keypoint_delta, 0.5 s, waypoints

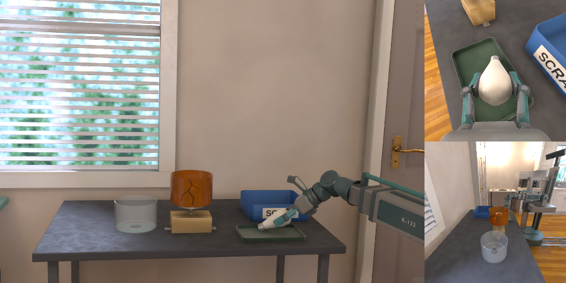R 250 508 1624, -73 64 23, 29 0 96, 54. Base. Camera 561, 0 15 99, 100 -3 0

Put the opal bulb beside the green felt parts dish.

R514524497503500505497500491 B500501500
